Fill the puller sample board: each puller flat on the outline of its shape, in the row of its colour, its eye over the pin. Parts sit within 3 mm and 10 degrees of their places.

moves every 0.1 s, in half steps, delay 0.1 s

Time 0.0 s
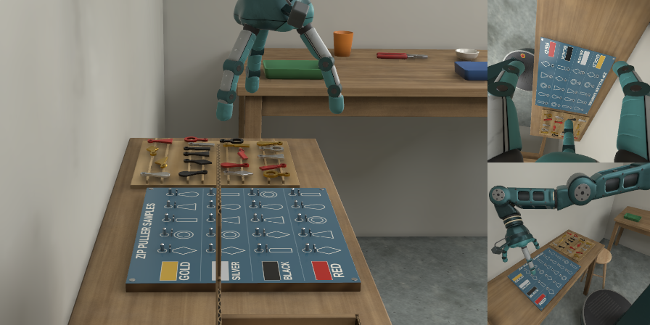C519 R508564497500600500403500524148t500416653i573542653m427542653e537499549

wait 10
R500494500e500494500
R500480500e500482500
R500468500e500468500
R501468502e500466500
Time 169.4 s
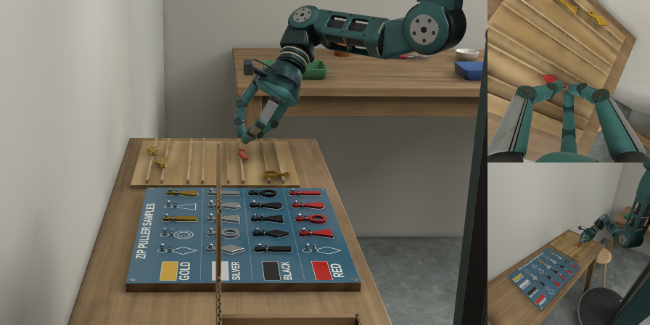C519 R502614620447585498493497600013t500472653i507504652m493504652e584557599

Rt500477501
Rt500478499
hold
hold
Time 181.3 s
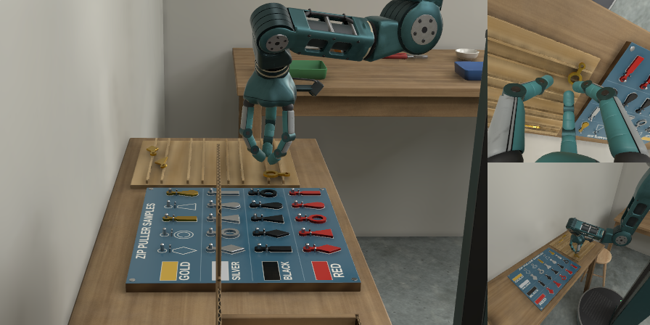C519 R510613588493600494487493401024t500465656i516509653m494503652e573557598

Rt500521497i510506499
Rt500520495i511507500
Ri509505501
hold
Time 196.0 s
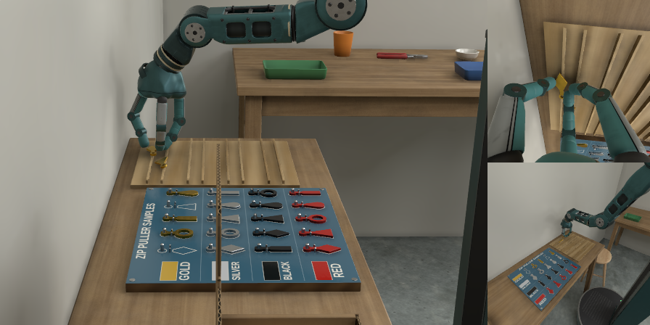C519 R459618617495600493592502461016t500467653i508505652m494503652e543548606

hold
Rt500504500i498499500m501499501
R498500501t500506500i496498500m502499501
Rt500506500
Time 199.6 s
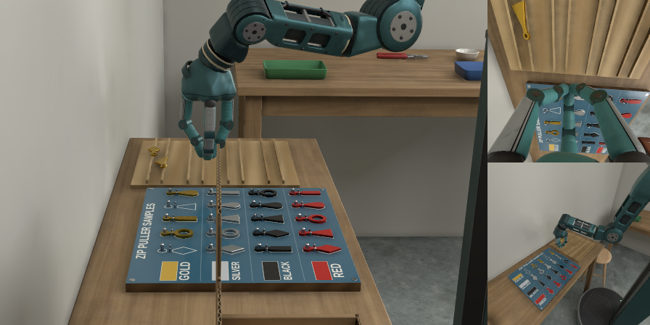C519 R488607569498600498592501460000t500492652i507504654m494504653e564555592

R562490397501500497500i494497496
R560490402m505497496
R555490406m505497497
R550490415501500497500
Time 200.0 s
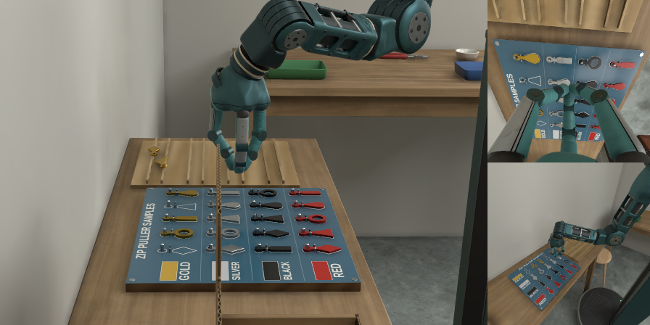C519 R501605547499600499592501460000t500492652i507504653m494504653e565554585

R542490427
R534492439
R525494458i495497497
R516496476
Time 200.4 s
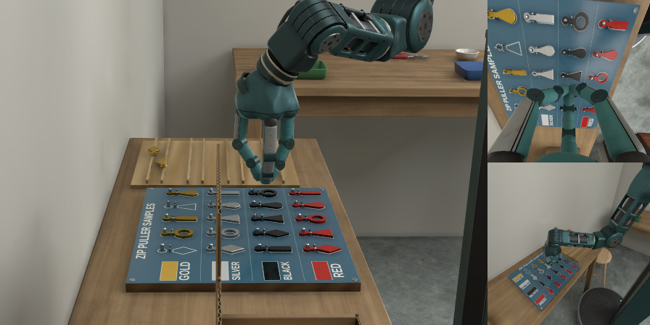C519 R510603532500600500592501460000t500492652i507504653m493504653e565552578

hold
R501500497m505497497
hold
R500500500
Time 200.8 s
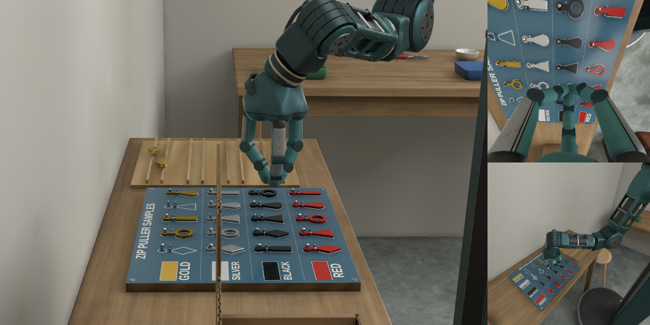C519 R511603530500600500592500460000t500492652i507504653m493504653e565552577

R500500504
R496502521500504500500
R492504543498508501500
R488504562499514503500
R486508578500516504500
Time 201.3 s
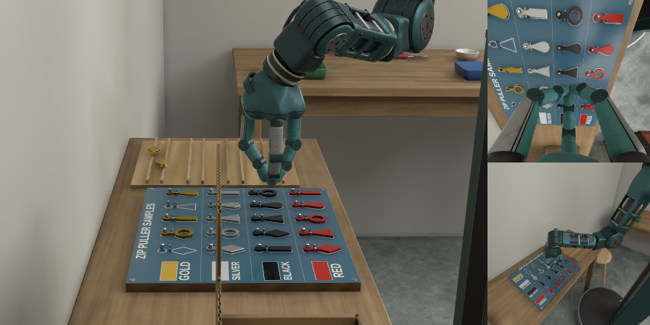C519 R510603536500600499590500456000t500492652i507504653m493504653e566554582

R485508590500518504500
R483508597500522504500
R481510602501524506500
R482510604501524506500i495497497
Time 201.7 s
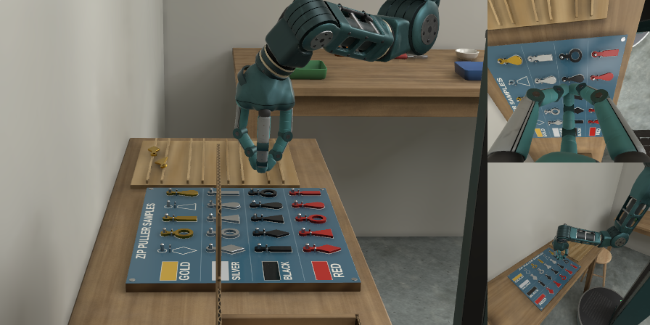C519 R506605556496600499582503443000t500492652i507504653m493504653e572556593

R482510608499524507500
R480510609499526507500
R482512608499526507500m504497497
R482512604500524509500
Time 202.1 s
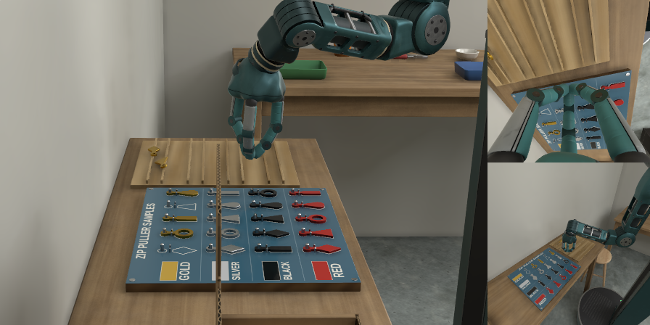C519 R502607580491600499569505428000t500492652i507504653m493504653e578557600

R483510597500520509500
R485510590499518507500
R485510576499516507500
R489510564501514506500
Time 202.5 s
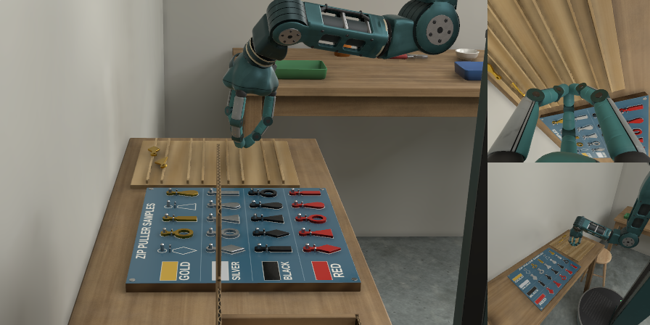C519 R499610600486599498558507419000t500492652i507504653m493504653e581557601

R491508545500510504500
R494504527
R498502510i496497497
R499500503
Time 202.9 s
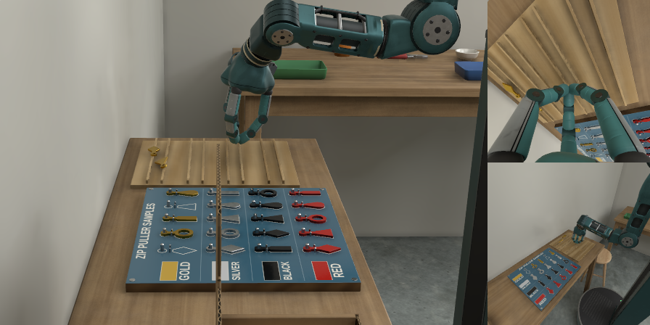C519 R497611609483599499553508415000t500492652i507504653m493504653e582557601

R500500500
hold
Rt500502500i508505500m499501499
Ri510506500
Rt500502499i510506499m500500499
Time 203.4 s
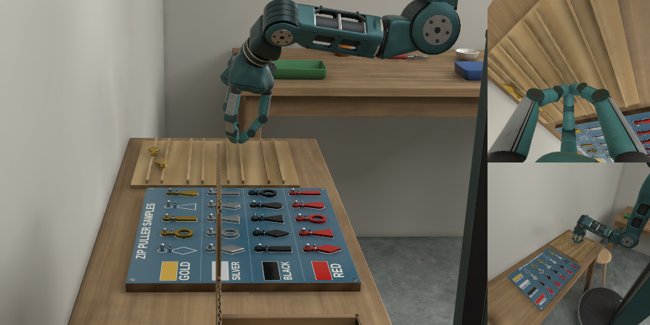C519 R497611609483599499553508415002t500492652i510506652m492504652e582557601

Rt500501499i510506499
Ri511507500m502499499
Ri513508501
Ri514508501
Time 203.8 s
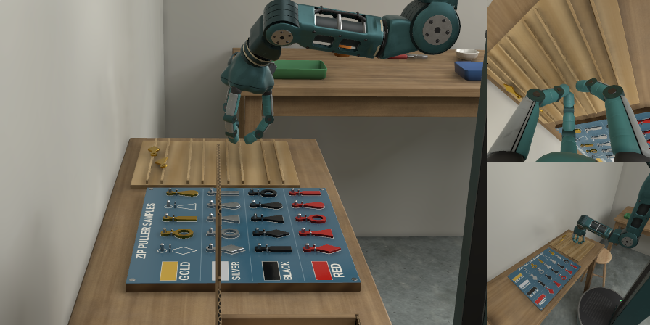C519 R497611609483599499553508415013t500493652i523513652m492505652e582557601

Ri514508500
Ri511506500m502499499
hold
hold
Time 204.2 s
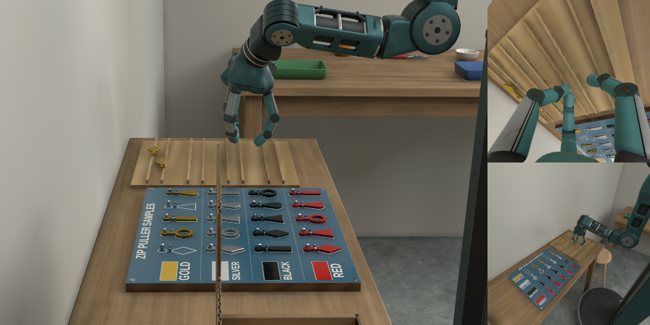C519 R497611609483599499553508415024t500493652i538522652m492505652e582557601

Rm502499499
hold
R500502500
R500516500501500502500
R500530500
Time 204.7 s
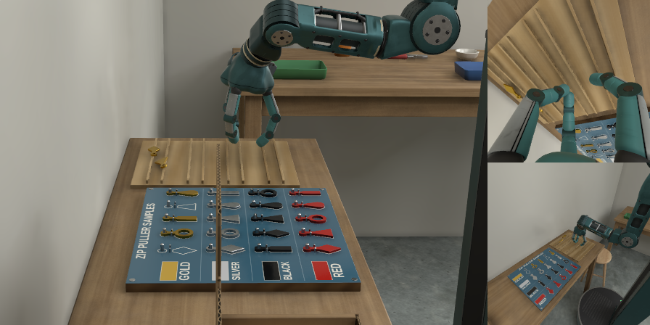C519 R497613609483598499553509415025t500492652i540523652m492505652e582557601

R500530500
R500522500
R500514500
R500510500
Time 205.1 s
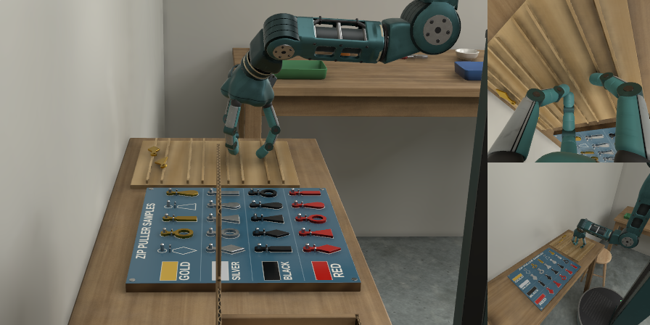C519 R497618609482598499553509415025t500492652i540523652m492505652e582557601

R504504500
R512502501
R518500501
R522500501i503502500
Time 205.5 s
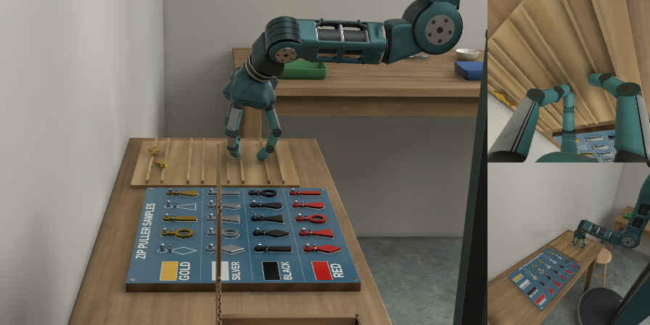C519 R499618609482598499553509415023t500492652i537521652m492505652e584557602

R524502500i507504501
R524502500i511506501
R524504500i515509501
R524506500i517510501
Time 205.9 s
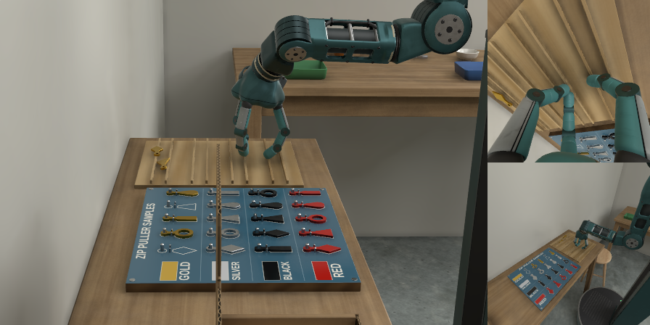C519 R503618609482598499553509415023t500492652i537521651m492505652e588557602

R522506501i517510501
R521506502
hold
R504506500i511506501
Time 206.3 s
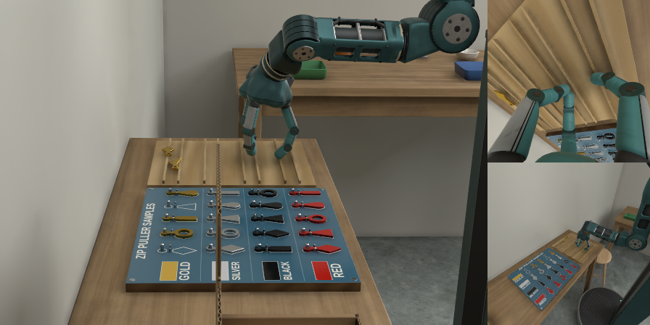C519 R506617609482598499553509415027t500492652i542524652m492505652e590557602

R502502499i508505502
R503496501i505503502
R504490500i502501502
R502484499i498499501
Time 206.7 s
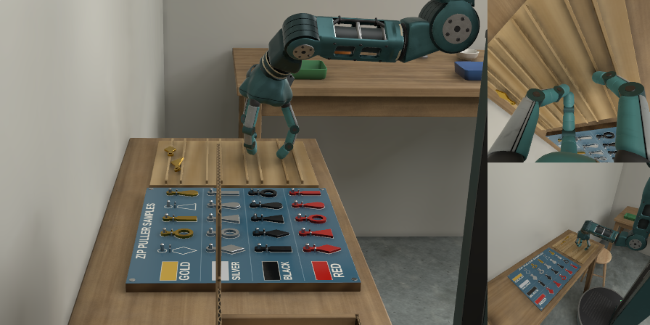C519 R506616609483598499553509415029t500492652i545526654m492505652e591557603

R500484500i494496500
R500488500i495497499
R500494500
Ri499500499
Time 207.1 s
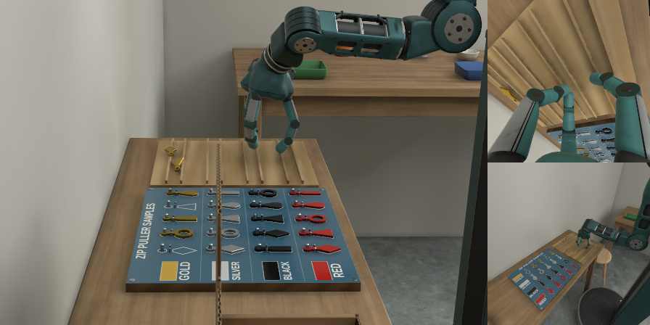C519 R506614609482598499553509415025t500492652i540523653m492505652e591557603

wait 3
R500498500
Re500508500
Re500518500
R500500500e498526501
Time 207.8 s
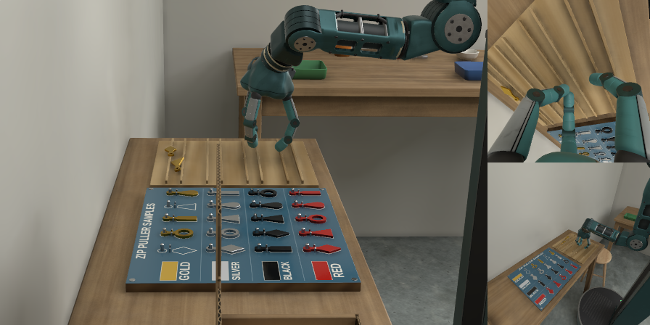C519 R506614609482598499553509415025t500492652i540523653m492505652e591558603

Re497530499
Re496536500
Re496540500
Re494540501
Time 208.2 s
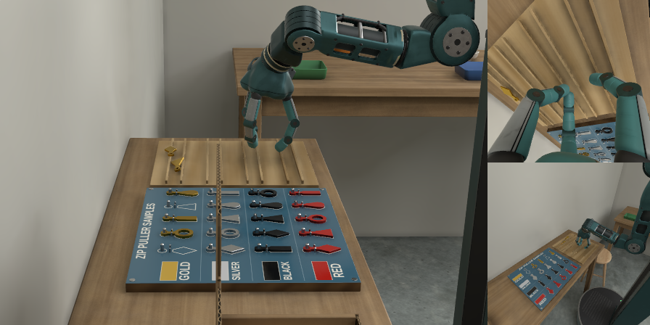C519 R506614609482598499553509415025t500492652i540523653m492505652e591566603

Re493538499
Re493534499
Re493528499
Re493520499
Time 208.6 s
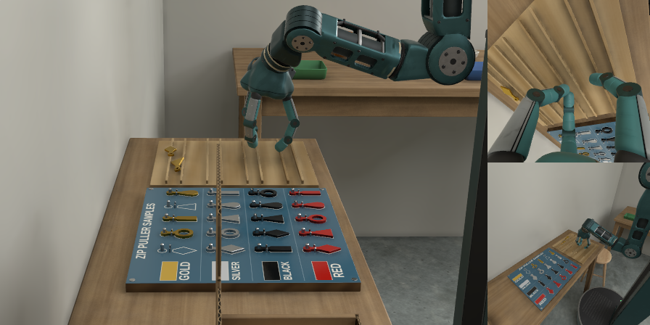C519 R506613609482598499553509415025t500492652i540523653m492505652e589573602

R500502500
hold
hold
hold
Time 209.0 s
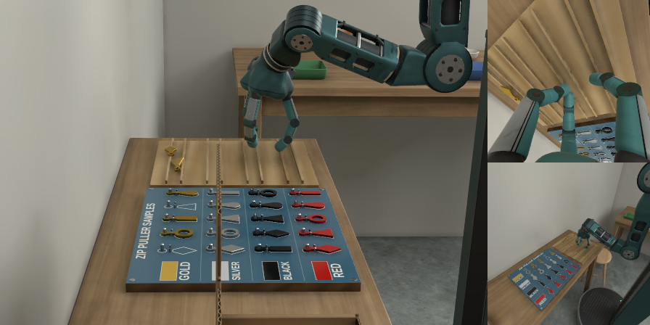C519 R506614609482598499553509415025t500492652i540523653m492505652e589574602

R483490516497516497500
R464482533491534495500
R448482545489550494500
R438486553487560495500
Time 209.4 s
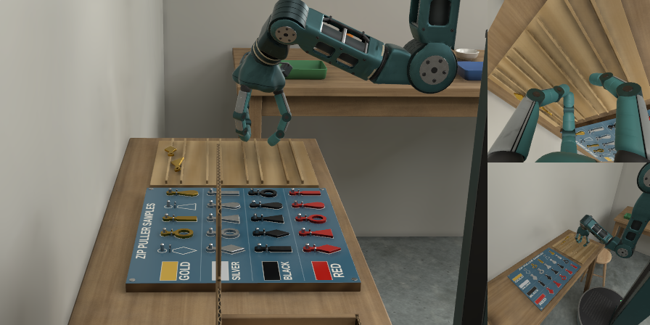C519 R500611615485599497533503406025t500492652i540523653m492505652e577575601

R428490564485570496500
R425496572483576496500
R424496575484578498500
R422496576484580498500
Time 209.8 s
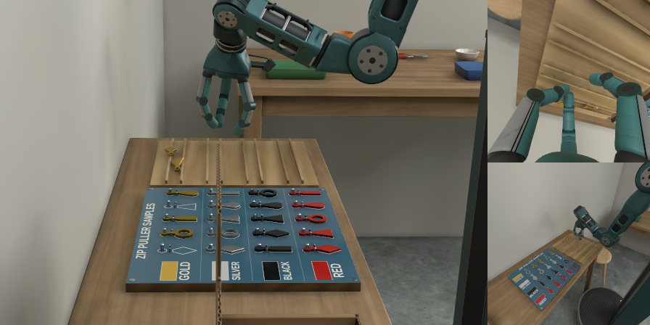C519 R481609632484598493471488405025t500492652i540523653m492505652e551569606

R422496576485580500500
R426498574483580501500
R433498571482580504500
R441496565483580505500
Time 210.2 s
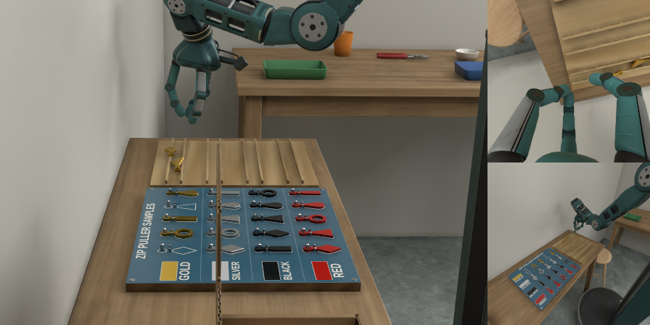C519 R467609646479597491428478435025t500492652i540523653m492505652e529555619

R454496555483580505500
R469496544482580504500
R481498532483580501500
R489500520483580501500
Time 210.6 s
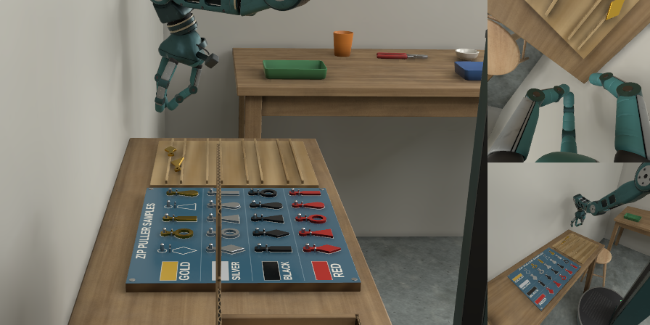C519 R459608656471596494404471498025t500492652i540523653m492505652e518540630

R497502508483580496500
R503502497484580489500
R508504483485578485500
R510506474486578482500
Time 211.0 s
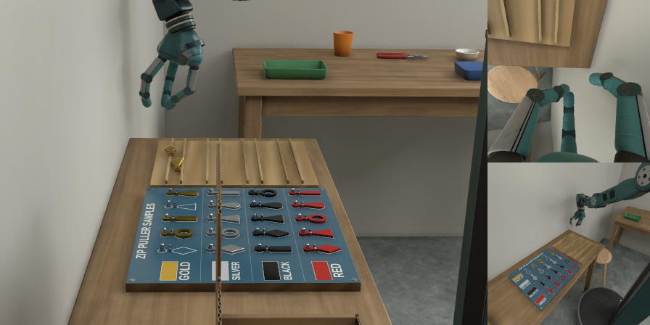C519 R460609655477597499419481555025t500492652i540523653m492505652e516533635

R514508463488578477500
R517508453487578475500
R512508442489574479500
R508506433491570484500
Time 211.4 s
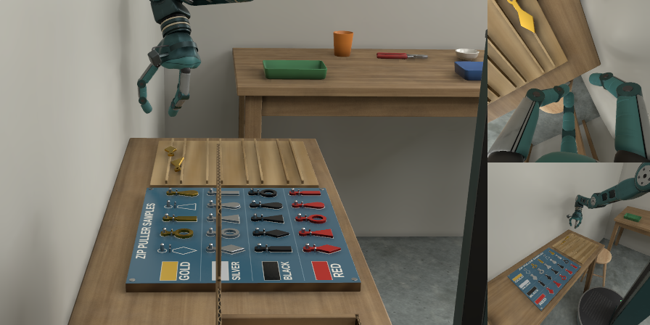C519 R462610646491600499454496589025t500492652i540523653m492505652e517536633

R513504425494558492500
R519504419497544497500
R522504416499534498500
R522510412500524496500
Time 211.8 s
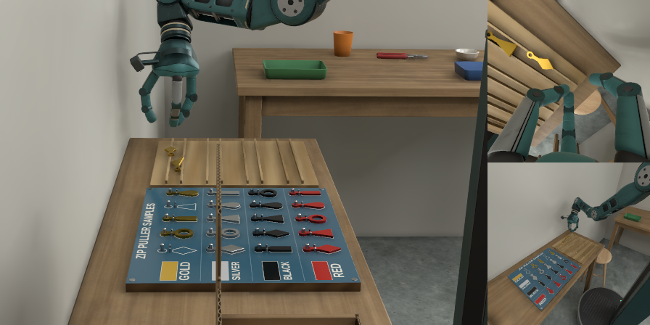C519 R466611628495600499488500599025t500492652i540523653m492505652e528553622

R516514423501514493500
R506512445501506493500
R500506470500502496500
R501502488
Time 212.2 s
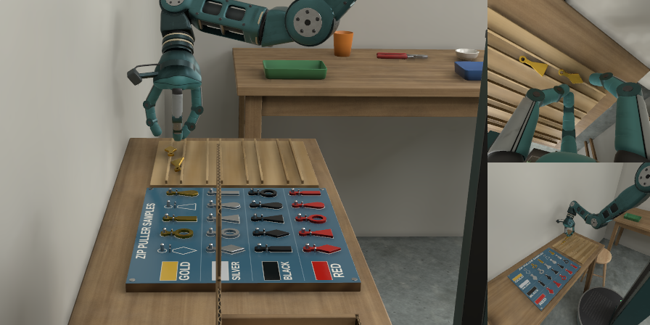C519 R468613616500600501495499600025t500492652i540523653m492505652e531557615

hold
R501500502
hold
Ri489493500
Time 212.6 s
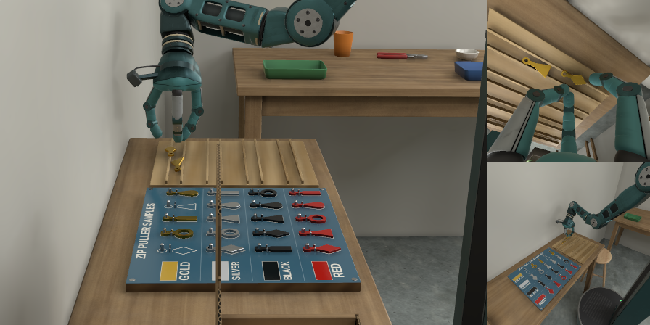C519 R468613616500600500495500600025t500492652i540523653m492505652e531557615

hold
hold
hold
hold
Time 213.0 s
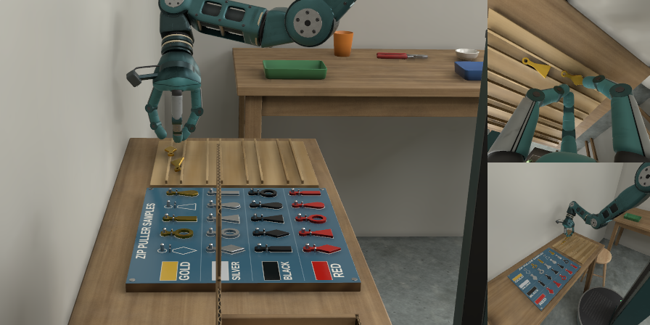C519 R468613616500600500495500600017t500492652i529517653m492505652e531557615

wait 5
R499506503
R499514503499500498500
R499518503
R498520501
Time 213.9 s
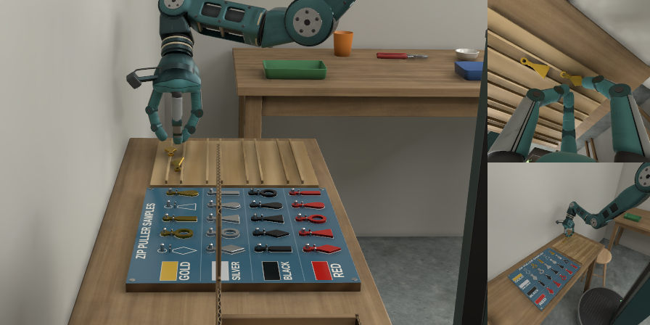C519 R468615616501600500495500600017t500492652i529517653m492505652e530557616

R500516500
R500510500
R502504499
hold
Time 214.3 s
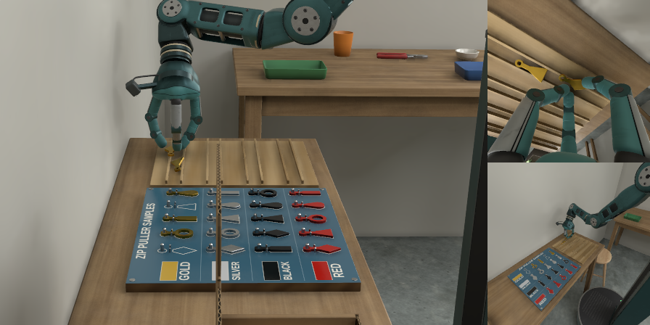C519 R468618616501600500495500600017t500492652i529517653m492505652e530556616

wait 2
Rt500503501i495497500m503498501
R498500501
Rt500503500i495497500m504498500
R498500501i495497500
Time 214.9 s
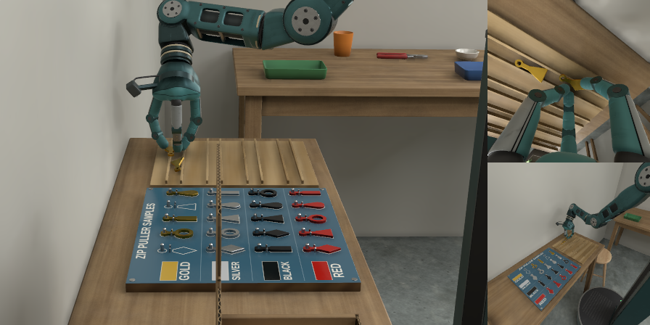C519 R468618616501600500495500600013t500493654i524514653m493504654e530556616

Ri495497500
R498500501i495497500
Ri495497500
Ri495497500
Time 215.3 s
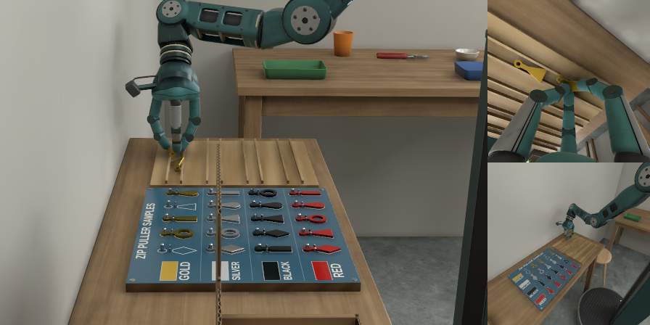C519 R468618616501600500495500600009t500493654i519511653m493504654e530556616

Rt500504498i497498499m505497498
Rt500508496i493496496m509495495
Rt500511494i489494494m513493492
Rt500512493i487493493m514492491
